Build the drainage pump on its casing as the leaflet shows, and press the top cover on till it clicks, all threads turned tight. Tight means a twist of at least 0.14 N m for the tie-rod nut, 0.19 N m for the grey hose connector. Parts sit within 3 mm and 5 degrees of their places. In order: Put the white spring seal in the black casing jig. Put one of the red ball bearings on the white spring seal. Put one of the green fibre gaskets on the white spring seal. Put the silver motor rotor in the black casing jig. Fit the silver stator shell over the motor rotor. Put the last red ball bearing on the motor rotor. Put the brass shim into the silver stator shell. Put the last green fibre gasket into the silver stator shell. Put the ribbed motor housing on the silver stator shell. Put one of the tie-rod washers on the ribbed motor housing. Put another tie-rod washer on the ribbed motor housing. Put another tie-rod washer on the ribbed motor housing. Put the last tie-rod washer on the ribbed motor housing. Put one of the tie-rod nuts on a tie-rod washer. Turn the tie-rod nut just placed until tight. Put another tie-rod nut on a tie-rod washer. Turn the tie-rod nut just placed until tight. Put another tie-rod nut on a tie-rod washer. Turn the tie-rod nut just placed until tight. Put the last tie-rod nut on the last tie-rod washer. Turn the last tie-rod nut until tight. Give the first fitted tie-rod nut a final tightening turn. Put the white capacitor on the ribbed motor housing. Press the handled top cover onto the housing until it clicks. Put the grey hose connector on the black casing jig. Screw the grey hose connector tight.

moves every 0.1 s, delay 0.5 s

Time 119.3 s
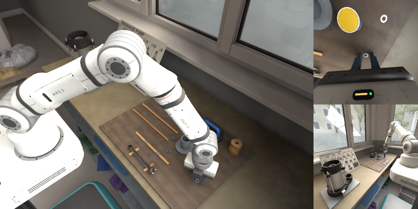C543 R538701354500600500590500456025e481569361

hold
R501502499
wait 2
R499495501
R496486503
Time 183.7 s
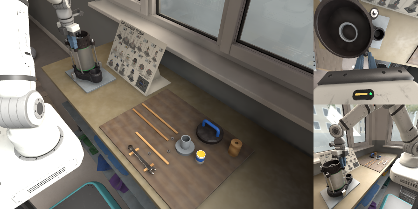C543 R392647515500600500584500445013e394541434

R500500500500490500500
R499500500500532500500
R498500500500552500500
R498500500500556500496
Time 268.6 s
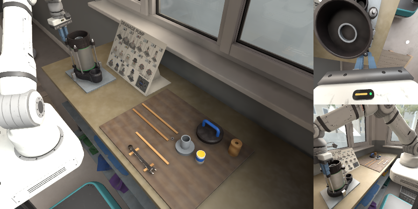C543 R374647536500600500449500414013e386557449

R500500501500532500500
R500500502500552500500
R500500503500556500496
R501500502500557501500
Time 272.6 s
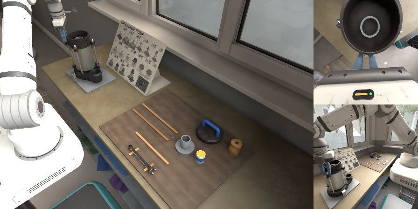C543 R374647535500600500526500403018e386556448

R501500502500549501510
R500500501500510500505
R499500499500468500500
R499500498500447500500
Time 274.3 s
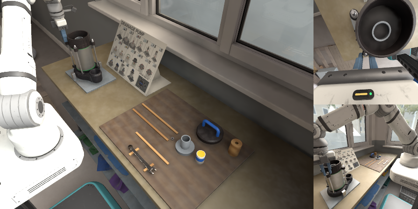C543 R374647535500600500553500415018e386556448

R501500502500549501505
R500500501500510500500
R500500499500468499500
R499500497501447499500
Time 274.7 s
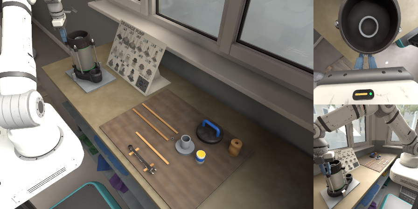C543 R374647535500600500502500400014e385556448

R500499497501444500500
R500499497500444500500
R501500498500451500491
R500500500500490500500
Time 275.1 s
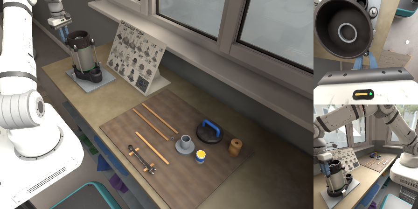C543 R374647536500600500449500414018e386557449

R500499501500532500500
R500499502500552500500
R500499502500556500500
R500499502500557501500
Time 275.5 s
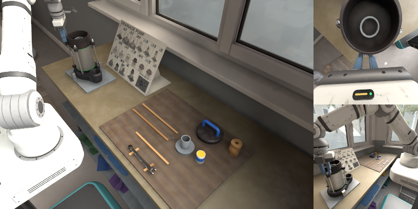C543 R374647535500600500526500403018e386556448

R501499502500549501510
R500499501500510500505
R499499499500468500500
R499500498500448500500
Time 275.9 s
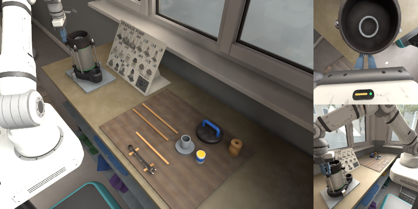C543 R374647535500600500492500400013e385556448

R500500497500444499500
R501500497500443499500
R500500498500451500492
R500500500500490500500
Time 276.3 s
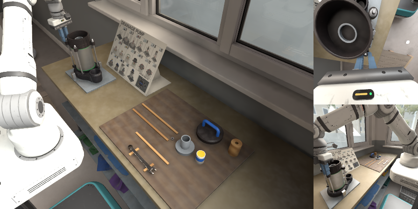C543 R374647536500600500449500414018e386557449

R500500501500532500500
R500500502500552500500
R500500502500556501496
R501500502500557501500
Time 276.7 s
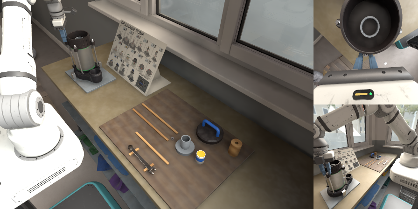C543 R374647535500600500526500404018e385556448

R501500502500549500510
R500500501500510500505
R499500499500468500500
R500500498500448500500
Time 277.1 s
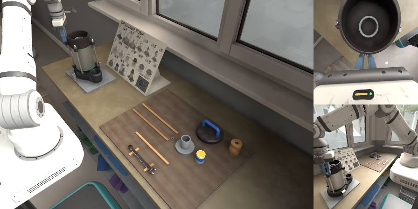C543 R374647535500600500492500400013e385556449

R500500497501444499500
R500500497501443499500
R500499498500451500492
R500499500500490500500
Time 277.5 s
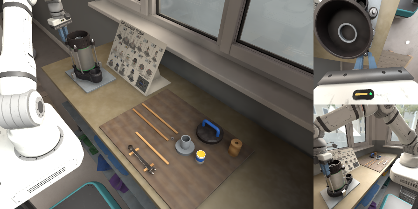C543 R374647536500600500449500414019e386557449

R500499501500532500500
R500500502500552500500
R500500503500556501496
R501499502500557501500
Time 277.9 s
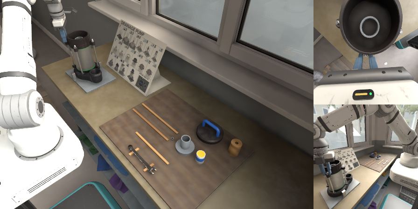C543 R374647535500600500526500404018e385556448

R501499502500549501510
R500499501500510500505
R500499499500468499500
R499500497500447499500
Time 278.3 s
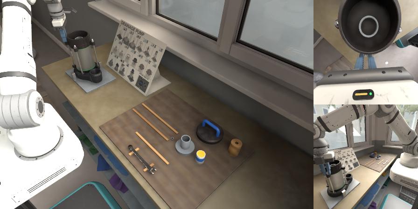C543 R374647535500600500502500400013e385556448

R499500497500444500500
R500500498500444500500
R501500498500451500492
R500500499500490500500
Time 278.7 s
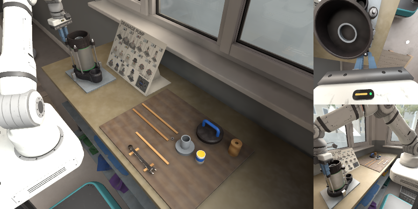C543 R374647536500600500449500414017e386557449

R500500501500532500500
R500500502500552500500
R500500502500556500496
R501500502500557501500
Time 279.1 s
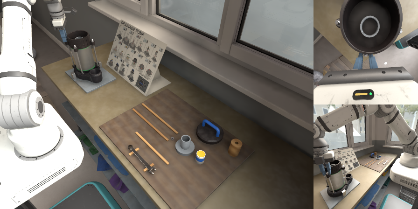C543 R374647535500600500535500406014e386556448

R501500502500549501510
R500500501500510500505
R499500499500468499500
R499500498501447499500
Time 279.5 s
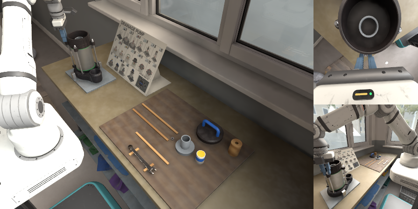C543 R374647535500600500502500400013e385556448

R500499497500444500500
R501499497500444500500
R501500498500451500492
R500500500500490500500
